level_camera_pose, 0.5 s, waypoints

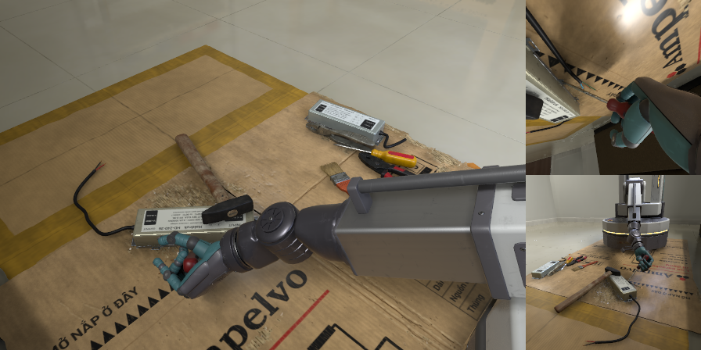R -157 566 413, -85 11 52, -24 79 -57, 0, tips -4 21 119, 19 31 91, 6 27 80, -8 26 70, -23 47 105. Camera 655, 0 68 73, 100 0 0
R461642353415511552476579443000t500500500i500500500m500500500r500500500l500500500

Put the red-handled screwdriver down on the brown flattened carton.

R461642354415512551475576440000i500500499m501499493r501501492l501500500
